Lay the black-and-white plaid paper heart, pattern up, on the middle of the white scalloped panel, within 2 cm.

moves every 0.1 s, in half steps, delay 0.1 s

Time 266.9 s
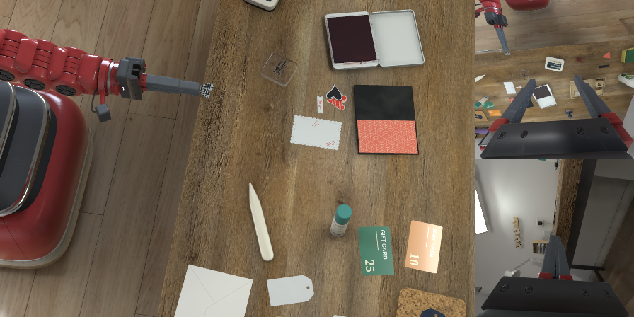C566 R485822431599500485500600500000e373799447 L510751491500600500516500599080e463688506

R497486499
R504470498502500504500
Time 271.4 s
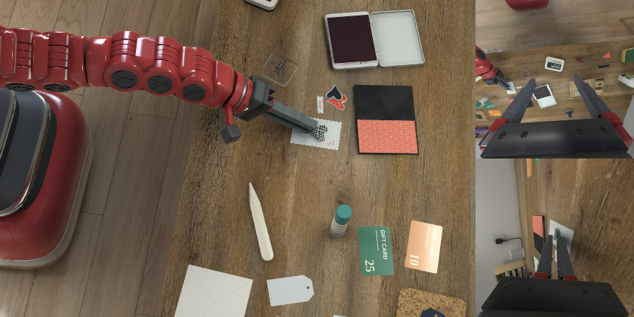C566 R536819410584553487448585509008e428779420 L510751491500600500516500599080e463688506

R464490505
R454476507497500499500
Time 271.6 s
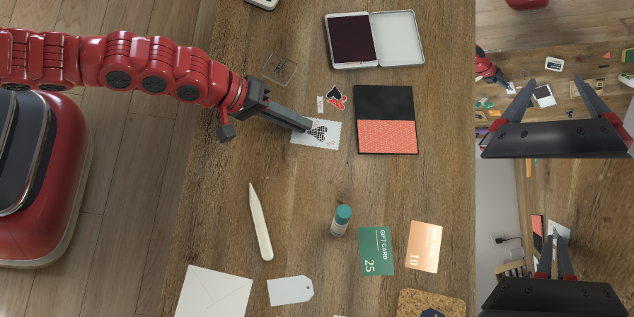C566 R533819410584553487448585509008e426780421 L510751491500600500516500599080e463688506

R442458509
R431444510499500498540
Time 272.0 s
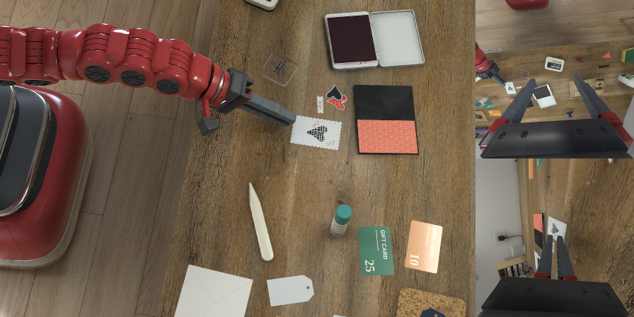C566 R525814411584553487448585508012e418783425 L510751491500600500516500599080e463688506

R429408509500502500540e459480539
R435412508500502500539e467476537
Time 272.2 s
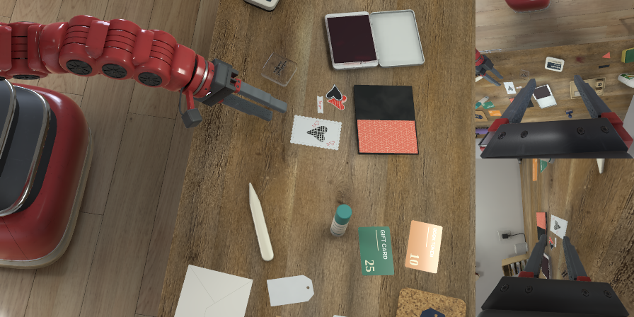C566 R519807412584553487448585508041e413782428 L510751491500600500516500599080e463688506

R447420507
R458434506
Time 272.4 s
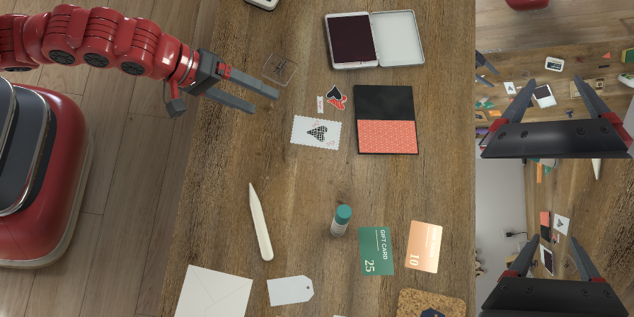C566 R513800413584553487448585508070e409781431 L510751491500600500516500599080e463688506

R472458503
R485478501
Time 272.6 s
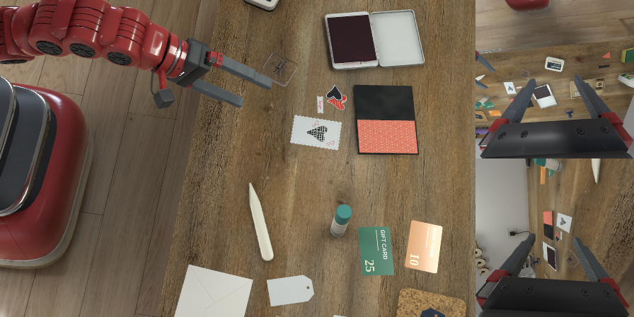C566 R510794414584552487448585509080e408779433 L510751491500600500516500599080e463688506

hold
hold
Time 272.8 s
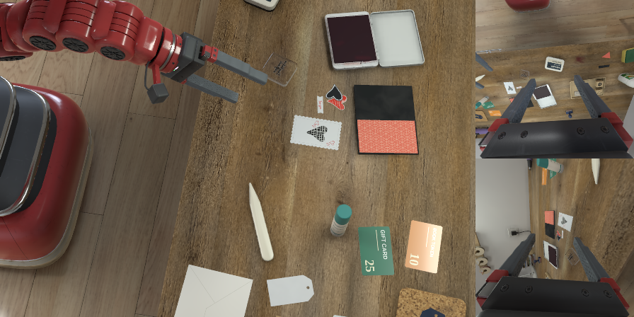C566 R508792414584553487448585509080e407778434 L510751491500600500516500599080e463688506

hold
hold
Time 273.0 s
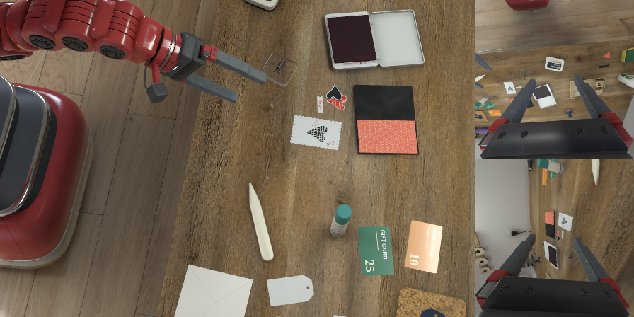C566 R508792414584553487448585509080e407778434 L510751491500600500516500599080e463688506

hold
hold
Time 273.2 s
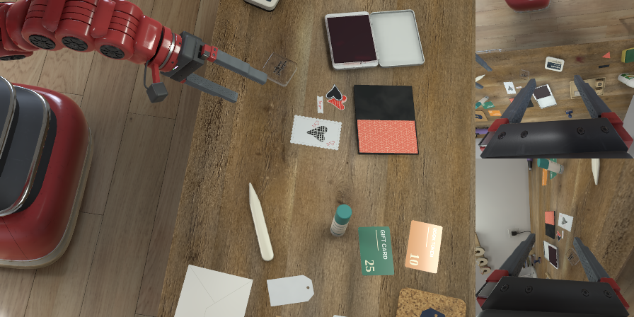C566 R508791414584553487448585509080e407778434 L510751491500600500516500599080e463688506

hold
hold
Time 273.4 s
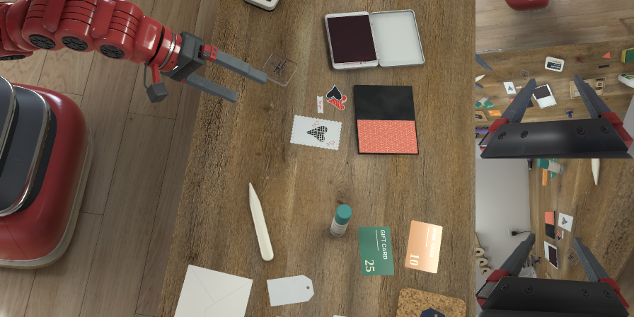C566 R508791414584553487448585509080e407778434 L510751491500600500515500599080e463688506

hold
hold
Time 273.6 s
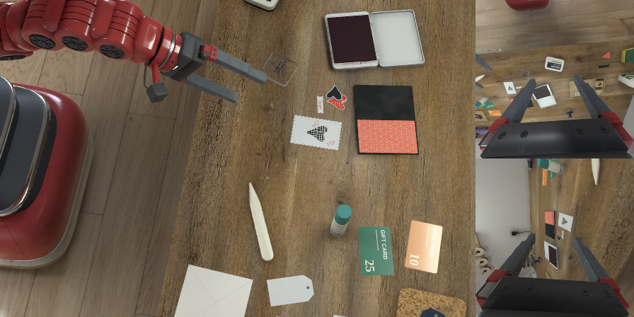C566 R508791414584553487448585509080e407778434 L510751491500600500516500599080e463688506

done
